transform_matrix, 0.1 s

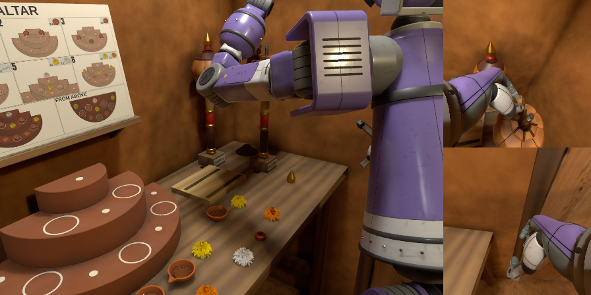R 435 -183 69, 34 22 -91, 54 -84 0, 30, tips 16 16 107, 16 78 108, 6 43 74, -10 40 66. L 629 189 450, 46 -51 -72, -61 -78 16, 2, tips 15 -34 124, 16 -58 126, 7 -45 63, -11 -43 56. Base. Camera -549 451 562, 92 -11 -37, -12 -99 -2
right matrix: 0.768 0.543 0.339 0.435 0.496 -0.840 0.223 -0.183 0.406 -0.003 -0.914 0.069; gripper: 0.030; thumb: 0.016 0.016 0.107; index: 0.016 0.078 0.108; middle: 0.006 0.043 0.074; ring: -0.010 0.040 0.066
left matrix: 0.643 -0.610 0.464 0.629 -0.367 -0.777 -0.512 0.189 0.673 0.159 -0.723 0.450; gripper: 0.002; thumb: 0.015 -0.034 0.124; index: 0.016 -0.058 0.126; middle: 0.007 -0.045 0.063; ring: -0.011 -0.043 0.056
base: 0.000 0.000 0.000

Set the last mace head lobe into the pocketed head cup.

left matrix: 0.642 -0.610 0.464 0.628 -0.367 -0.776 -0.513 0.192 0.673 0.159 -0.722 0.448; gripper: 0.000; thumb: 0.017 -0.050 0.119; index: 0.019 -0.041 0.119
